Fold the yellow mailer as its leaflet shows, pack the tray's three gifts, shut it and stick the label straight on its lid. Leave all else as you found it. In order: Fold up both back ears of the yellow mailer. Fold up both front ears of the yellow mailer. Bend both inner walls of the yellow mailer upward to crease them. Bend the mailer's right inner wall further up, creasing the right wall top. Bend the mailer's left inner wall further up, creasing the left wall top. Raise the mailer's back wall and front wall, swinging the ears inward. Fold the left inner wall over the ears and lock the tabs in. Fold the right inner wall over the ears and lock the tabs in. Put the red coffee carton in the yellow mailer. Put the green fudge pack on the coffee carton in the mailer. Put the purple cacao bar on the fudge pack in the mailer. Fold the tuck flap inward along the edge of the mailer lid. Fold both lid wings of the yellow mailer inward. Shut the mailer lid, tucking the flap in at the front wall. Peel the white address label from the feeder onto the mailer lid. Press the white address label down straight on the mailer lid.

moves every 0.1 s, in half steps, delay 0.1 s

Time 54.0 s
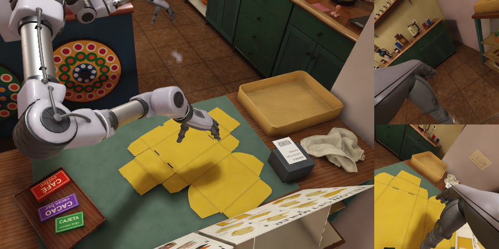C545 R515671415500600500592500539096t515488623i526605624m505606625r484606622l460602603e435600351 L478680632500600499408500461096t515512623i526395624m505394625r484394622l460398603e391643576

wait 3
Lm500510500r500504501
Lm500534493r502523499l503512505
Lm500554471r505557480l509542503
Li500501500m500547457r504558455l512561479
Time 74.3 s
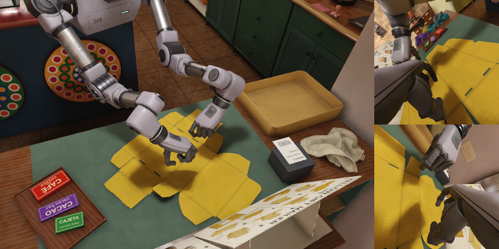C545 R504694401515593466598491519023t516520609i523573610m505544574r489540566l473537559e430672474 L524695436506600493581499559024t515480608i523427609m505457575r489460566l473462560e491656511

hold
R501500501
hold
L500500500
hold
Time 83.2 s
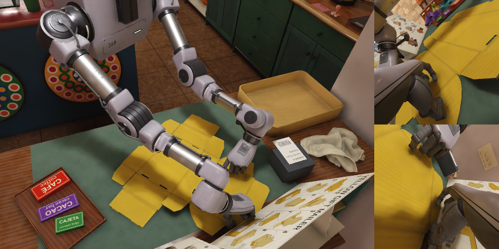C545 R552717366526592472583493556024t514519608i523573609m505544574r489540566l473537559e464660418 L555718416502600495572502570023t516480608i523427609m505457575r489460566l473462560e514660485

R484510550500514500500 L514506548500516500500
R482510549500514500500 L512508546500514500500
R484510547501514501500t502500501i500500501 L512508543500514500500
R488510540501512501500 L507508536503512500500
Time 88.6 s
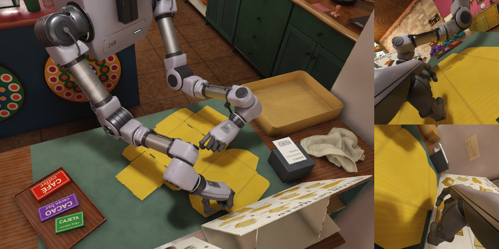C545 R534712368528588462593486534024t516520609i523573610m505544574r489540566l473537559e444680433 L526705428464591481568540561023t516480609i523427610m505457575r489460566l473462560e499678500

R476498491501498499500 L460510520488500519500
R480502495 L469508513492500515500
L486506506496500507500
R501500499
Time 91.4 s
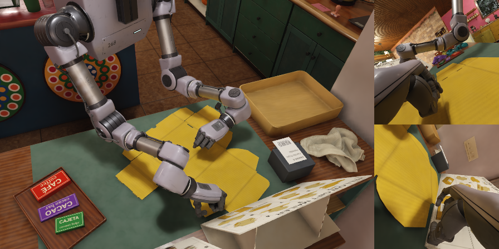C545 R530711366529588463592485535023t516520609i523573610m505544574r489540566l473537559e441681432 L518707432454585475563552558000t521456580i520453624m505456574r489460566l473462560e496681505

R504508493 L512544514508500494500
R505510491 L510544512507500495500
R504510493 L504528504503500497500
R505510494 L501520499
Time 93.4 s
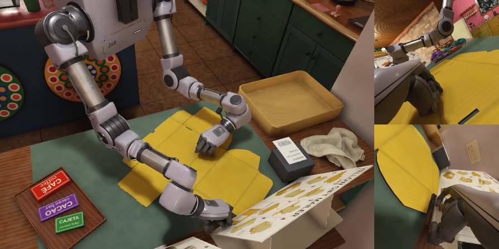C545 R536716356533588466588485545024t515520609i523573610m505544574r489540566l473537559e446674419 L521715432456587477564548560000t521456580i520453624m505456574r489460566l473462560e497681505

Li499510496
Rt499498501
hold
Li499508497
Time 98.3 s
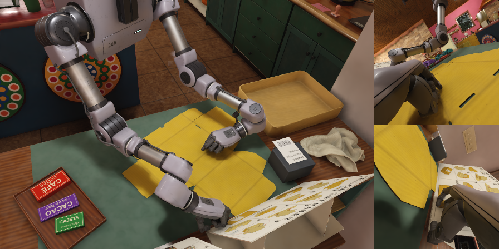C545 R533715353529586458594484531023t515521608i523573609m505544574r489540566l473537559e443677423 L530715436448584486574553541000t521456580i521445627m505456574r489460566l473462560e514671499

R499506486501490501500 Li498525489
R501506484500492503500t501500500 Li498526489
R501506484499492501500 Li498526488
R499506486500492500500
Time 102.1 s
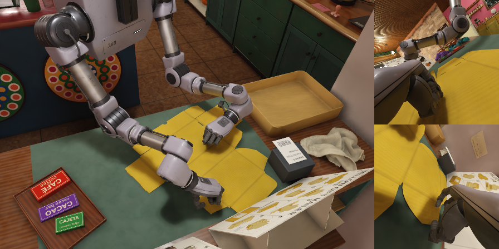C545 R533715374521592466594491533021t516521608i523572609m505543571r489540563l473538557e448679436 L523712441461586466560552562000t521457581i520463620m505456574r489460566l473462560e492687519

R590498484497504492500 L416496545494492497500i501494503
R591498483495504490500 L419498545494492497500i500495502
R569500490495504493500 L436498534i500496502
R537498495 L466500520499498501500
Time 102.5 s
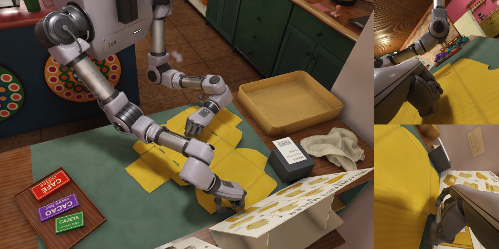C545 R553714370525590463594487531023t516520609i523573610m505544574r489540566l473538560e460670432 L504711451465585461557553563000t521456580i520455624m505456574r489460566l473462560e471690527

R510500498
hold
hold
hold
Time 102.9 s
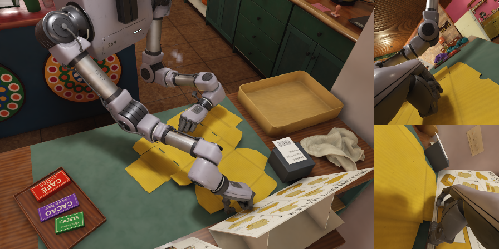C545 R554714370525589462594487530023t516520609i523573610m505544574r489540566l473538560e461669432 L504711452464585461556553563000t521456580i520453624m505456574r489460566l473462560e470690528

hold
hold
hold
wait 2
R502502513502490507500 L500506500500496500500
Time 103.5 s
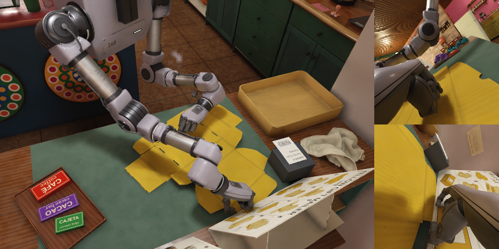C545 R554714370525589462594487530023t516520609i523573610m505544574r489540566l473538560e461669432 L504711452464585461556553563000t521456580i520453624m505456574r489460566l473462560e470690528

R507506525505482513500 L499512501501492499500
R510508531505480515500 L500516503501490499500
R505512527505482513500 L500516503500490497500
R504516517502488507500 L500518503501492499500
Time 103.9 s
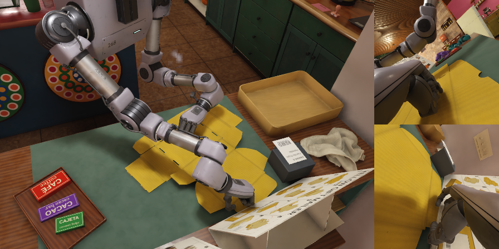C545 R556716376521592468591494542023t516520609i523573610m505544574r489540566l473538560e464666430 L504714452468585459553552567000t521456580i520453624m505456574r489460566l473462560e468690529

R499522504 L499516501501492499500
R493518496501504501500 L500514503
R483518492501508501500i500501501 L502512504
R474518487500510503500i500501502 L505512507503502500500
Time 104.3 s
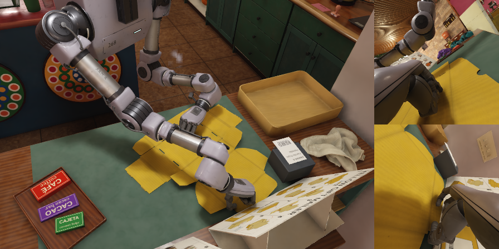C545 R556717376521592468591494542022t515522607i523573608m505544574r489540566l473538560e464666430 L504715452469585458551552569000t521456580i521449626m505456574r489460566l473462560e467689531

R467518483500512503500t501498501 L506510505501504499500i500505498
R464518483500512503500t501497501 L506510505500506500500
R467518486499512501500 L507508507
R474518490i500498502 L507508507501502499500i499509497
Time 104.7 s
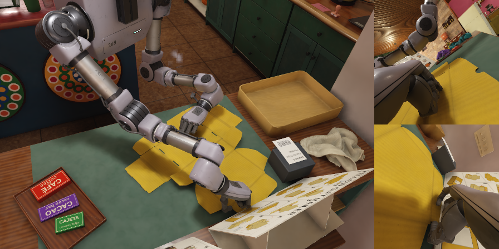C545 R551717372519593467594493534025t516520608i524575608m505544574r489540566l473538560e461669431 L505715453467585459552553567000t521456580i521447626m505456574r489460566l473462560e470690532

R478518494499506504500 L506508505i499510497
Ri500496503 Li499511496
R487518496t500501500 Li499511496
Ri500495503 Li499511496
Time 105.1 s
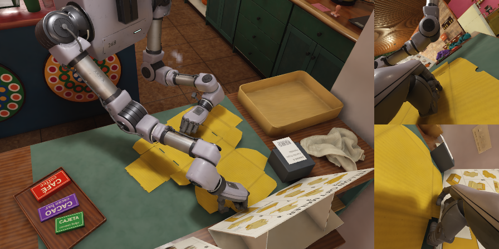C545 R550717372518593467595493532025t516519608i523574609m505544574r489540566l473538560e460670432 L506715453468585459553553567000t521456580i521446627m505456574r489460566l473462560e471690532

Li499512496
Li499513495
Li499514495
Ri500497502 Li499515495
hold
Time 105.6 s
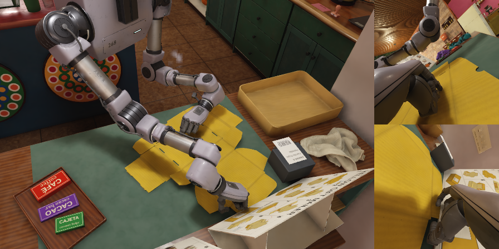C545 R550716372518593467595493532023t516520608i523573609m505544574r489540566l473538560e460670432 L506715453468585459553553567000t521456580i521448626m505456574r489460566l473462560e471690532

Li499517493
R490518499 Li499517493
R493512502499494510500 Li499516493
R499504504498488517500 Li499515493
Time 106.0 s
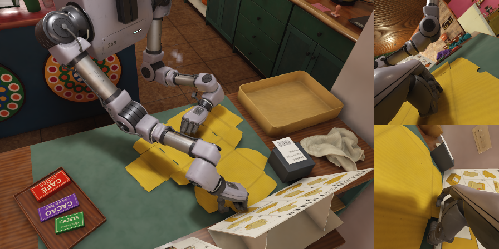C545 R549716372517593467594495533023t516520608i523572609m505544574r489540566l473538560e460669431 L506715453468585458553553567000t521456580i520452625m505456574r489460566l473462560e470690532

R502498507497484521500i500499503
R505494510497482519500i500501502 Li499514493
R503506508498488511500
R502522504i500503500 Li499513493
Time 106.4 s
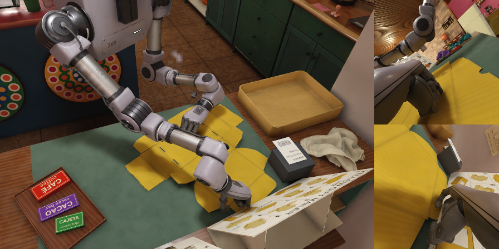C545 R550715373510594466590506543022t516520608i523570611m505544574r489540566l473538560e465664429 L506714453468585459553553567000t521456580i520455624m505456574r489460566l473462560e471690532

R493526499500502503500 L504514504
R481522494500506503500i501505502
R471520487499510504500i501506503 L506514505
R465520485499512504500i500505503 L506514505
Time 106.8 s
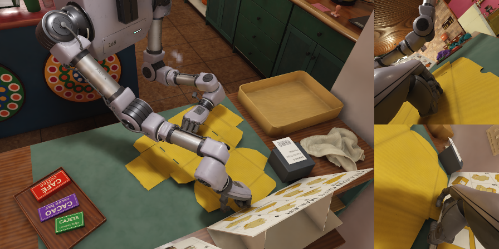C545 R548716372509594467592505539024t516520608i523574608m505544574r489540566l473538560e464665429 L507714453468585459553553567000t521456580i520455624m505456574r489460566l473462560e471690532

R462520482499512504500 L506514505i499513494
R462520485499512504500 L506514505
R468520487499510504500i500500504 Li499511495
R476520491i500499504 L502512504
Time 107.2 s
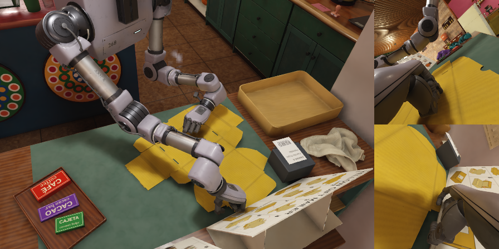C545 R544716369507594467594505533025t516520608i524576608m505544574r489540566l473538560e461668430 L508714454468585459553553567000t521456580i520455624m505456574r489460566l473462560e473690533

R480520495497504506500i500498504 Li499510495
R484522496497502506500
R487522499i500498504 L500512503i499511495
Li499511495
Ri500499504
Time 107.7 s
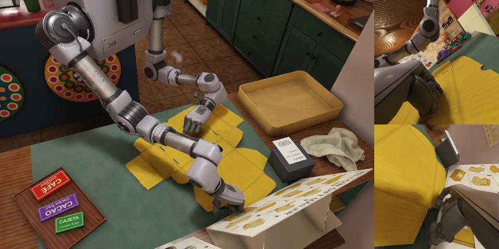C545 R544716369506594466595505532023t516520608i523573609m505544574r489540566l473538560e460669430 L509714454468585459553552567000t521456580i520456624m505456574r489460566l473462560e473690533

Li499509496
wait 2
Ri500502503 Li499508496
hold
R490508502500500503500i500504504
R497492506500500500500 Li500505498
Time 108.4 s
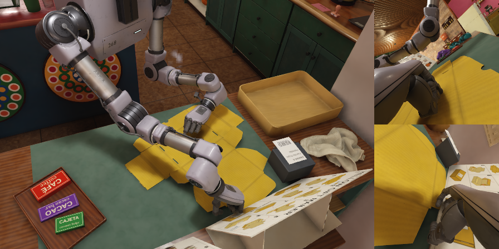C545 R543716369506594466595505532023t516520608i523572610m505544574r489540566l473538560e460669430 L509714454468585459553552567000t521457580i520456623m505456574r489460566l473462560e473691533

R525490514498496490500i500504503 L495518506i500504498
R561494528496492478500 L493526507
R579498532496492472500i500499498 L490532508503502500500i500505498
R578500533496492472500i500498497 L486540509i500505498
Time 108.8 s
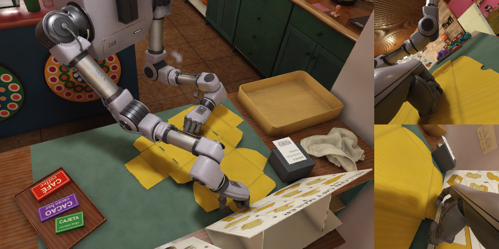C545 R556714374522591465593492537024t516520608i523574612m505544574r489540566l473538560e463667431 L508715454468585458553553566000t521456580i520453624m505456574r489460566l473462560e473690534

R560502517498494479500 L485542508i499507497
R531506496498496490500 Li499507497
R508506480 L483540509
R498504479499502499500 L482542511
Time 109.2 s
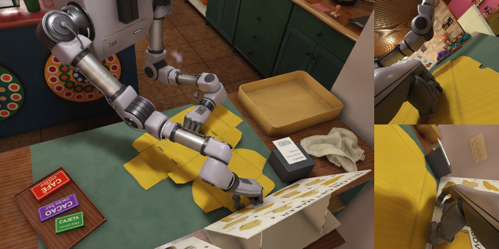C545 R563715373528589465591486539024t519520608i523573610m505544574r489540566l473538560e467663429 L508715454468584457553554566000t521456580i521451625m505456574r489460566l473462560e473690534

R493502478500504497500 L481544515i499509496
R492504473t495500501 L478546518i499509496
R489504474501500499500t495500501 L478546518i499512495
R488506475501496499500 L480546519
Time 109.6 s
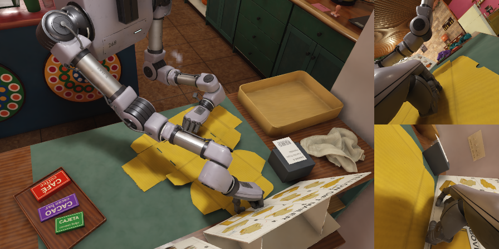C545 R563714370529589464591485538024t519520607i523573610m505544574r489540566l473538560e466662427 L507715454468584456552554566000t521456580i521445627m505456574r489460566l473462560e472690535

R485506475501494499500t494500502 Li499514494
R485506472501494499500t493500502 Li499515494
R487508472501492499500t492499503 Li499516494
R489506474501490499500t491498503 L482542519
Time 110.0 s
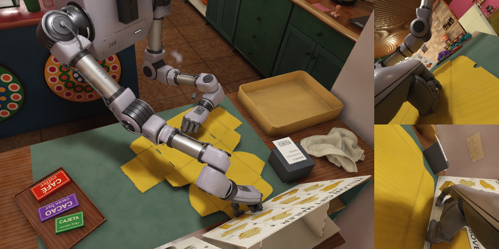C545 R561714367531589466590484540022t519522607i523573610m505544574r489540566l473538560e465662424 L507716454468584456552555566000t521456580i521442628m505456574r489460566l473462560e471690535

R489506474501490499500t490497503 Li498519493
R489506476501490499500t490496503 Li498520493
R493506480501490499500t490495503 Li498521492
R496506478500488497500 Li498523492
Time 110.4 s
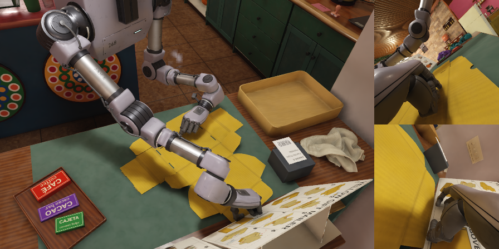C545 R561714364533589468588483545021t517523607i523573610m505544574r489540566l473538560e465659419 L506716454467584456552555566000t521456580i521441628m505456574r489460566l473462560e471690535

R496506480500488497500t489494504 Li498524491
R496506480500488497500t489493504
R495506482t489492504 Li498526490
R495506482t488491504 Li498527489
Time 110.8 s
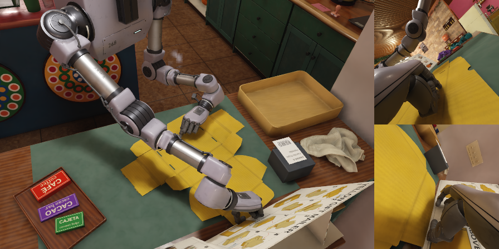C545 R561714363536589471585482549020t517523607i523573610m505544574r489540566l473538560e467654415 L507716454468584455552555566000t521456580i521440628m505456574r489460566l473462560e471690535

Li498528489
R492508488t487490504 Li497533487
Li497535485
Li497537484
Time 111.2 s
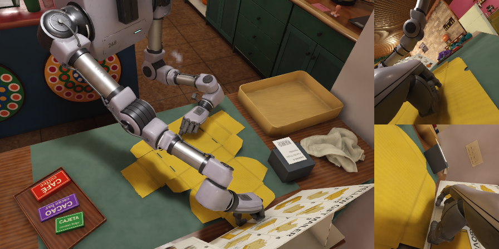C545 R562714362536589470585482549023t515521608i523573610m505544574r489540566l473538560e468652414 L507716454468583456551555566000t521456580i522437629m505456574r489460566l473462560e471690535

Rt489491504 Li497538483
Li497540482
Li497541481
hold
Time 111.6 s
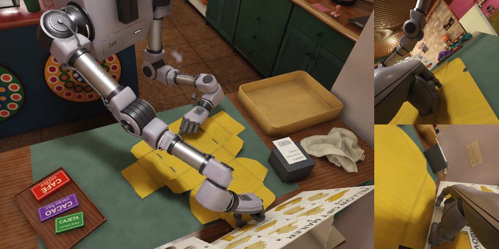C545 R562714361536589470585482549024t513520609i523573610m505544574r489540566l473538560e468652414 L506716454467583455551555566000t521456580i522439628m505456574r489460566l473462560e471690535

Rt492492502 Li497540481
L488538519
R487506505t493492502 L494520513506502497500
R482502514500500500500t493493502 L499498504501500499500
R474500511500502503500t495495501 L494492516508504497500
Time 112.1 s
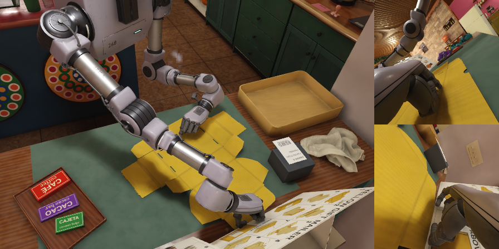C545 R561714362536588470585482549027t511516610i523573610m505544574r489540566l473538560e466656416 L507715454467583455551556565000t521456580i521451625m505456574r489460566l473462560e472691535

R466500499500504503500t498498500 L483494531518508495500i498524484
R461498486499506504500t501501500 L478494536524510495500i499518487
R461500486499506504500t505504499 L476490538522510496500i500503498
R476500494497504503500t506506498 L483506528517508496500i501490506
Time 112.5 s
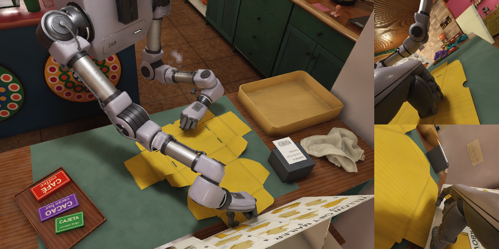C545 R554714361532589468588485546030t509514611i523573610m505544574r489540566l473538560e461663419 L503713460467588467556546569000t521458581i519468617m505456574r489460566l473462560e468690533

Rt505505498 L491526516i501487507
R497502503t503503499 L493526510i501493504
R494502503 L491518516i500496501
R487506515 L483516522i500498501
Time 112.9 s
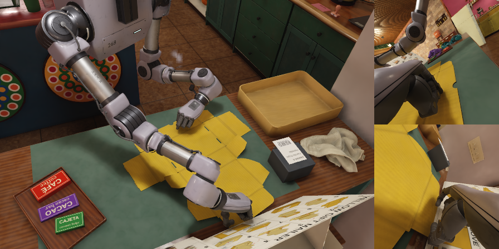C545 R552713361531589466588486545024t515519609i523573610m505544574r489540566l473538560e459665420 L502714464468590472558543569000t521456580i520453625m505456574r489460566l473462560e466690534

R481504524 L477516528i500501500
R483504525 L481516526
R489502517 L487514520i499507498
R495502509 L494514513i500505498
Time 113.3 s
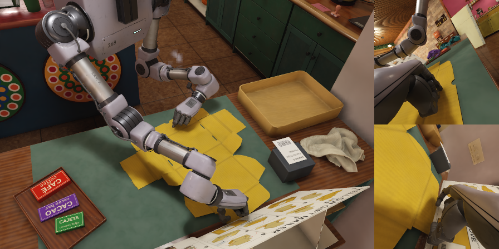C545 R549714365531589466588486545024t515520609i523573610m505544574r489540566l473538560e456670424 L498715468467590472558543569000t521456580i521447626m505456574r489460566l473462560e463690539

R496502504 Li499506498
Li499509497
Li499511496
hold
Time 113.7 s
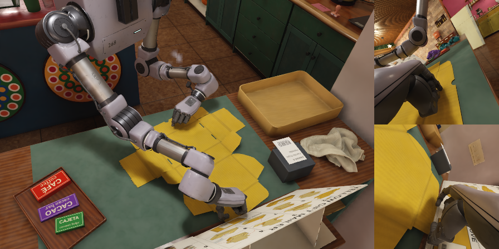C545 R548714366531589466588486545024t515520609i523573610m505544574r489540566l473538560e456670425 L498715469467590472558543569000t521456580i521447626m505456574r489460566l473462560e463690540

Li499509497
hold
R499502501 Li499508497
Li499510496
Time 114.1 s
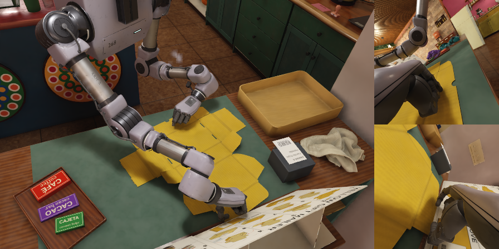C545 R548714366531589466588486545024t515520609i523573610m505544574r489540566l473538560e456670425 L498715469467590472558543569000t521456580i521450625m505456574r489460566l473462560e463690540

hold
Li499509496
hold
Li499508497
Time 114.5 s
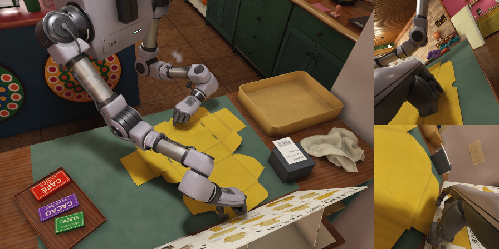C545 R548714366531589466588486545024t515520609i523573610m505544574r489540566l473538560e456670425 L498714469467590471558543569000t521456580i520453624m505456574r489460566l473462560e463690540

Li499509496
hold
Li499506497
hold
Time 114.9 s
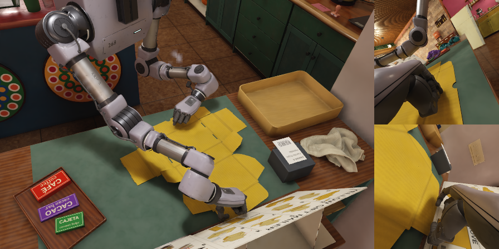C545 R548714366531589466588486545024t515520609i523573610m505544574r489540566l473538560e456670425 L498714469467590472558543569000t521456580i520455624m505456574r489460566l473462560e463690540

R496502502 Li500506498
R480502492500506500500 L492526506i499507497
R461502483500514500500 L489534509
R465506479500514500500 L488536510i500504498
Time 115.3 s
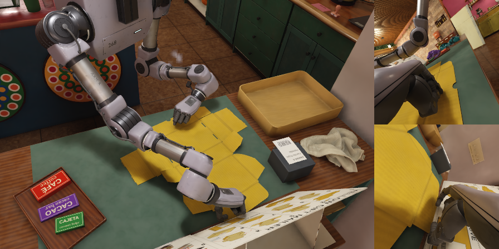C545 R544714363529589465591486540024t515520609i523573610m505544574r489540566l473538560e453672425 L498714469467590471558543569000t521456580i520454624m505456574r489460566l473462560e462689540

R485508481 Li500503499
R504506484 L490534508
R508502485 L489534506i499510496
R505502486501496499500 L486534509i499511496
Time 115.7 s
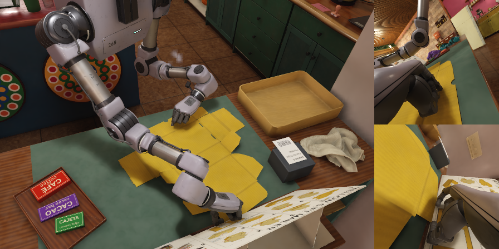C545 R544715361528589464591486538023t517520608i523573610m505544574r489540566l473538560e453672424 L497715469467590470558544569000t521456580i521444627m505456574r489460566l473462560e462689541

R504502487500492497500 L485534513i499516495
R504502487500490497500t496499501 L487532515i498523492
R505502486500488497500t495498501
R505502483501488496500t494497502 L489532515i498524492
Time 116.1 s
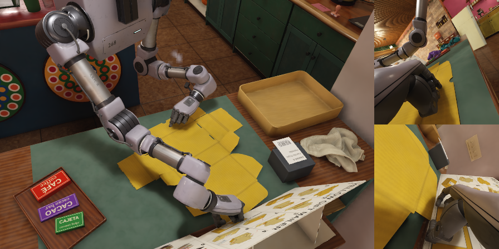C545 R546715358532589466589485543023t516521608i523573610m505544574r489540566l473538560e454669419 L496715470466589470557545569000t521456580i521444627m505456574r489460566l473462560e461689542

R504502490503488497500t498499501 Li498521492
R503500494503488497500t501500500
R503500497501490499500 Li498520492
R501502496501490499500 Li498521491
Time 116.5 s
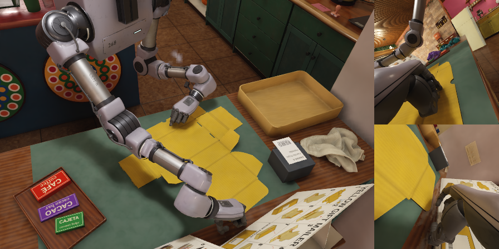C545 R547715356536588470585482550024t515519609i523573610m505544574r489540566l473538560e456664414 L496715470466589470557545569000t521456580i521446627m505456574r489460566l473462560e461689542

R501500496501492499500 Li498522491
R500502494501494499500 Li498523490
R501502496501498499500 Li498524490
R501502499 Li498525489
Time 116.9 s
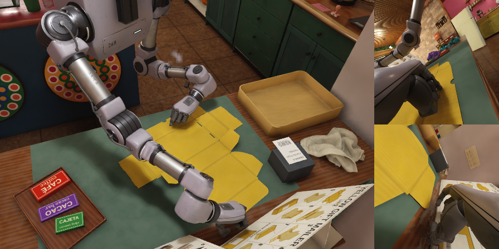C545 R548715354538588472583481553024t515519608i523573610m505544574r489540566l473538560e457661411 L496715470466589470557545569000t521456580i521446627m505456574r489460566l473462560e461689542

Li498526489
Li498526488
Li498527487
hold
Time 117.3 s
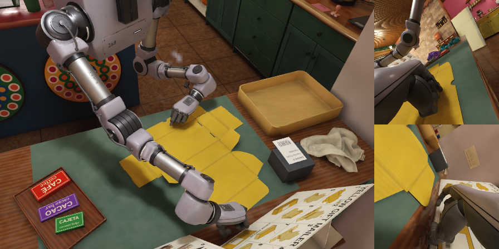C545 R548714354538588472583481553024t515519608i523573610m505544574r489540566l473538560e457660410 L496715470466589470557545569000t521456580i521450625m505456574r489460566l473462560e461689542

Li498526487
R497504506
hold
R497504506 Li498524487
hold
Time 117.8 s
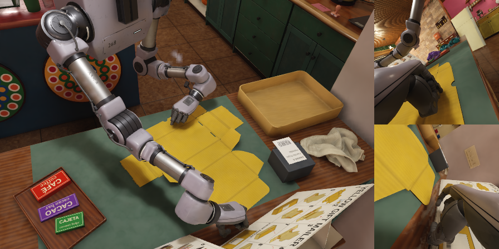C545 R548715354538588472583481553024t515519608i523573610m505544574r489540566l473538560e457661411 L496715470466589470557545569000t521456580i520453624m505456574r489460566l473462560e461689541

hold
R482490519503500503500 L497504506503500497500
R469478537506498505500 L504472501501500499500
R471472549512496514500 L527456495501498496500i498520487
